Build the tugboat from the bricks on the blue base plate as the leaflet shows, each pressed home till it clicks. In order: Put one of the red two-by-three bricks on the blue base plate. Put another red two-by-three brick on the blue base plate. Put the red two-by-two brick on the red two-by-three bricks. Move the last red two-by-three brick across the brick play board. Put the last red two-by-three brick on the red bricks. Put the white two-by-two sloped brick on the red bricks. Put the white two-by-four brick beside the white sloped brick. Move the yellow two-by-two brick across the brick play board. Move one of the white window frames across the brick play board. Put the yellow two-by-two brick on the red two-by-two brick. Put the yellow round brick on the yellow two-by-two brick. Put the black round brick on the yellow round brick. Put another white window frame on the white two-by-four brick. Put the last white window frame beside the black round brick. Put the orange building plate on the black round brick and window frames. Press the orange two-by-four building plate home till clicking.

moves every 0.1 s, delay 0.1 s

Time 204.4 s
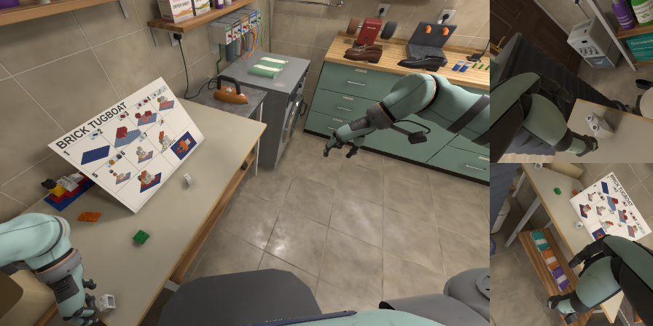C550 R564596337500600499400500507031t512509604i513569605m505537562e626552277 L414633258500600500447500585039t512496604i513425605m505464562e364548236

hold
hold
L500505499t500495500i500504500
L500511500500501500500t500494500i500505500
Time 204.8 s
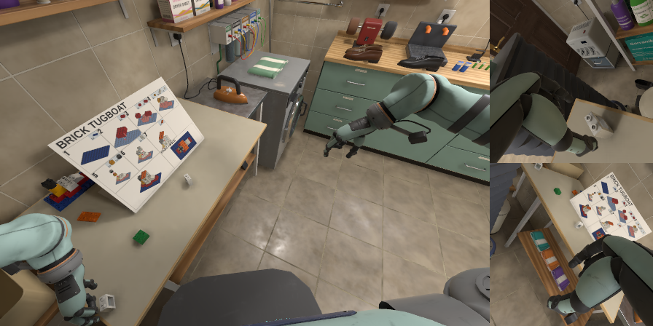C550 R564596337500600499400500507031t512509604i513569605m505537562e626552277 L414634258500600500448500585039t512496604i513425605m505464562e364549236

L500514500i500505500
L500516500t500496500i500505500
L500514499t500496500i500505500
L500511498t500496500i500505500
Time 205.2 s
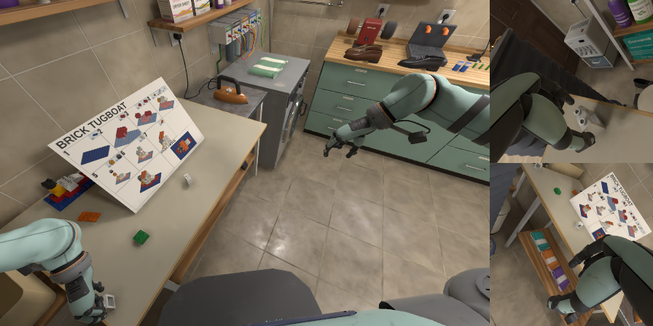C550 R564596337500600499400500507031t512509604i513569605m505537562e626552277 L414641258500600500449500586030t512490604i513432605m505464562e364554238

L500506499t500496500i500505500
Lt500496500i500505500
Lt500496500i500505500
Lt500496500i500505500
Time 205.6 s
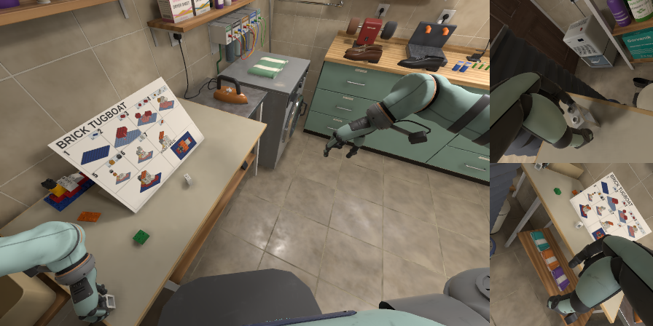C550 R564596337500600499400500507031t512509604i513569605m505537562e626552277 L414643258500600500449500586022t513485604i513438605m505464562e364557238

Lt500496500i500505500
Lt500496500i500505500
Lt500499500i500503500
Lt501493499i501508498m500500498
Lt501486497i502514496m500500497
Lt501484496i502516495
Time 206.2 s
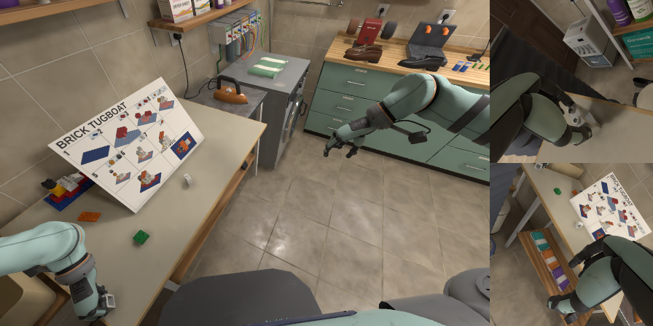C550 R564596337500600499400500507031t512509604i513569605m505537562e626552277 L414643258500600500449500586017t513483604i513442606m505464562e364557238

Lt501482496i502516495m500500497
Lt501483496
L500499499m500500497
hold
L499494500500498500500
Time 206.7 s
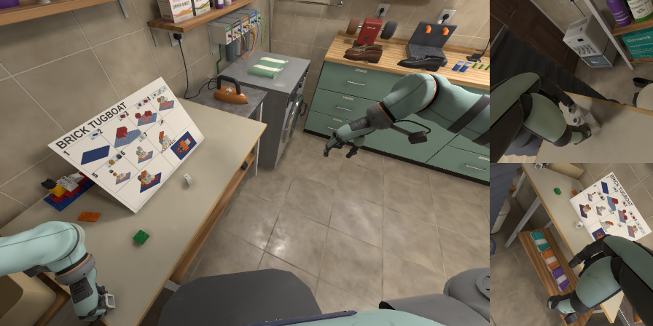C550 R564596337500600499400500507031t512509604i513569605m505537562e626552277 L414643258500600500449500586016t512482604i513443605m505463557e364557238

L499486500500496500500m500500497
L497479505501489500500
L493474512501479499500
L490474517501472499500
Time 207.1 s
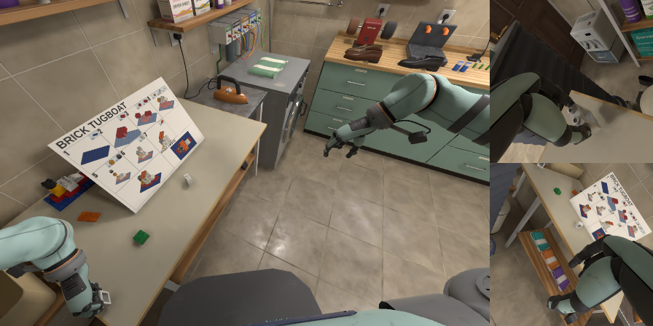C550 R564596337500600499400500507031t512509604i513569605m505537562e626552277 L413637260500600501438499578016t512482604i513443605m505463554e364551236

L489477520502470499500t502483496m500499499
L488480522503470499500
L488482521503470499500
L488482520503470500500
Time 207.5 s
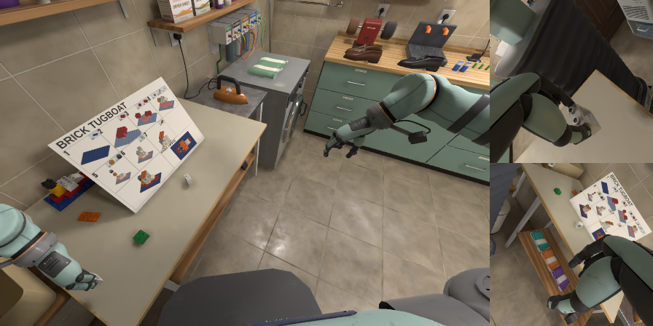C550 R564596337500600499400500507031t512509604i513569605m505537562e626552277 L408627270500600504410498543016t513481604i513443605m505463553e365538231

L488482520503470501500
L487483521503470501500
L486484522502470501500
L483486525501470501500
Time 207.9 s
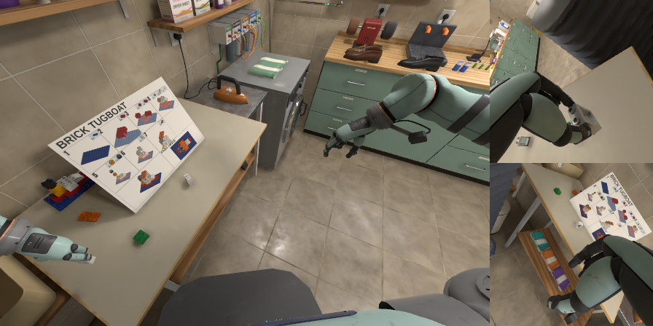C550 R564596337500600499400500507031t512509604i513569605m505537562e626552277 L402620280496600507400496497016t513481604i513443605m505462553e367528226

L479487529500470500500
L475490533498471500500
L470494537497472500500
L466498538496472499500
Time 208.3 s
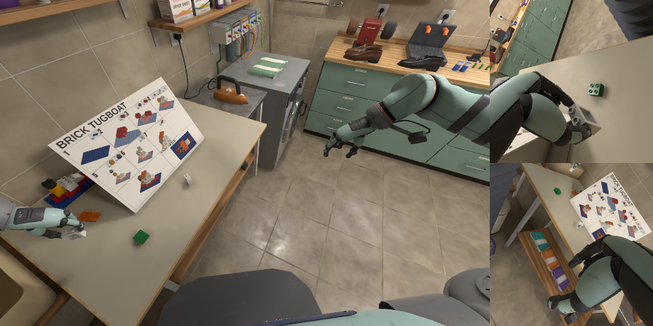C550 R564596337500600499400500507031t512509604i513569605m505537562e626552277 L391615294493600502411495454016t513481604i513443605m505462553e368527226

L464501538495472499500
L464503536494472500500
L464505534494473500500
L464504534496478499500
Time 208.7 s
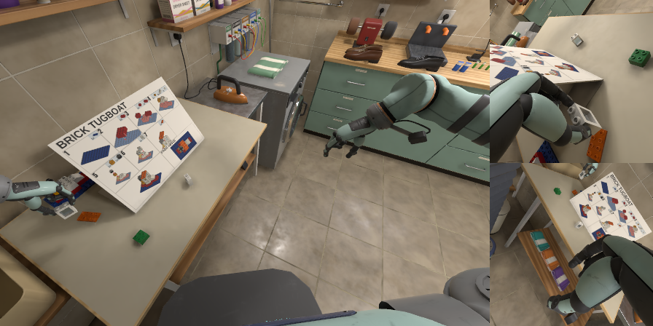C550 R564596337500600499400500507031t512509604i513569605m505537562e626552277 L376616310497600491439491422016t513481604i513443605m505462553e365537232

L463503536498487498500
L463501537501493498500e502527532
L464499537504495499500
L465497536506497501500
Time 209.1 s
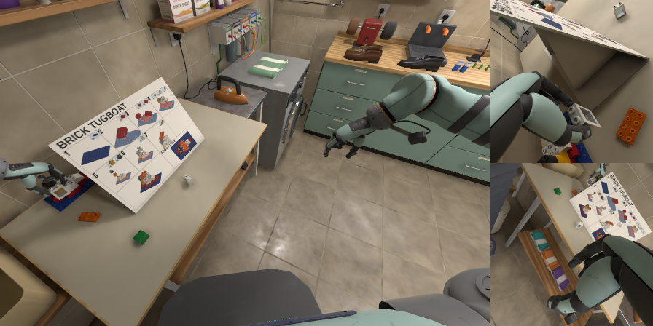C550 R564596337500600499400500507031t512509604i513569605m505537562e626552277 L361618324503599488454491412016t513481604i513443605m505462553e365549244

L466499534507500503500
L472502527507502504500
L483507517505502503500
L492507508503502503500
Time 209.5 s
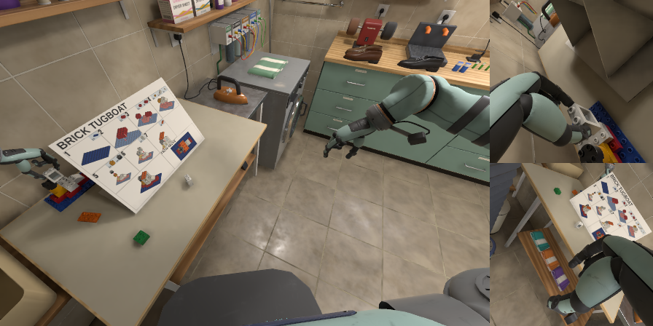C550 R564596337500600499400500507031t512509604i513569605m505537562e626553277 L346619340502600499455500410016t513481604i513443605m505462553e370560260

hold
L500500499
hold
hold
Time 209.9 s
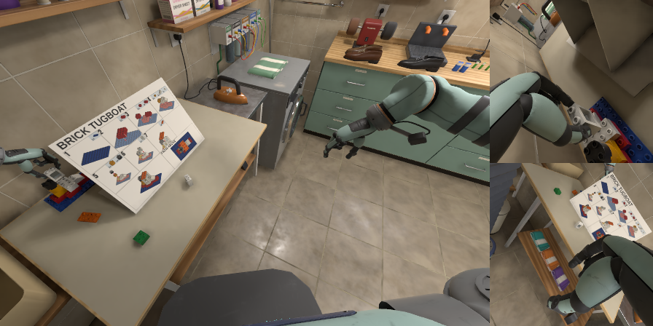C550 R564596337500600499400500507031t512509604i513569605m505537562e626552277 L344621342500600500454500411016t513481604i513443605m505462553e372563264

L501503500
L501509501500500501500
L501515500
L501517499e506515506
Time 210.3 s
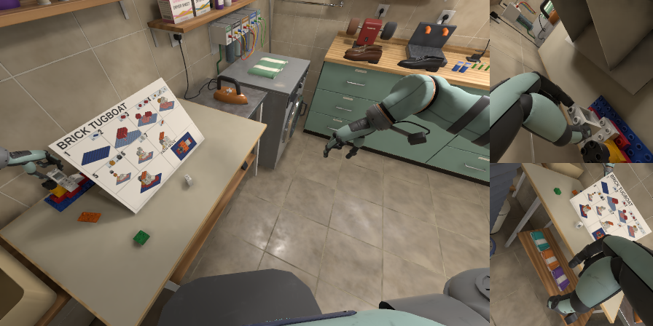C550 R564596337500600499400500507031t512509604i513569605m505537562e626553277 L344624342499600500454500411016t513481604i513443605m505462553e373564265

L501514499e506515506
L500510498
L500505498
L501502499
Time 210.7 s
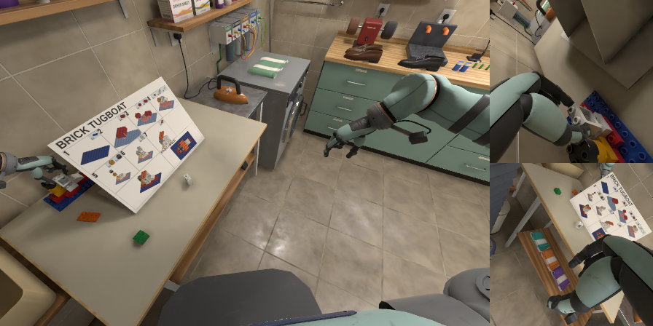C550 R564596337500600499400500507031t512509604i513569605m505537562e626552277 L344630342499600500454500411016t513481604i513443605m505462553e375569267

hold
L501499499
hold
L501498499
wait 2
